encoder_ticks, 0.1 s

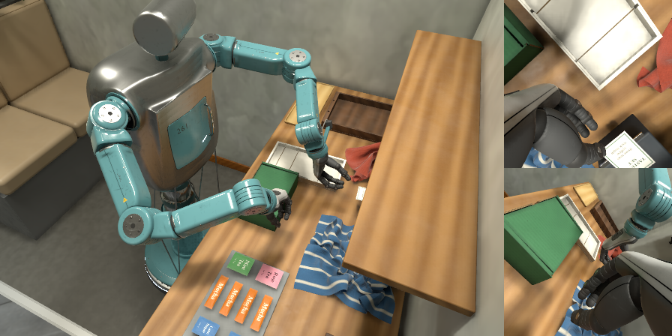R joints 63 33 -43 90 82 -79 -55, 542 -130 152, 26 4 -97, -3 100 3, 16, tips 15 32 125, 21 62 125, 4 62 125. L joints 94 22 -102 82 61 -69 -100, 634 143 114, 89 17 -42, 41 8 91, 20, tips 15 -29 125, 21 -64 125, 4 -65 125. Torso joints 332. Base. Camera 784 -690 965, -36 60 -71, 86 52 0
2761,2418,1554,3068,2978,1154,1420,16,15,32,125,21,62,125,4,62,125,3118,2295,884,2983,2747,1258,907,20,15,-29,125,21,-64,125,4,-65,125,332,0,0,2048

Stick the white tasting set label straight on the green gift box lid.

2761,2418,1554,3068,2978,1154,1420,16,15,31,125,21,62,125,4,62,125,3095,2281,881,2927,2742,1290,877,20,15,-29,125,21,-65,126,4,-65,125,332,0,0,2048
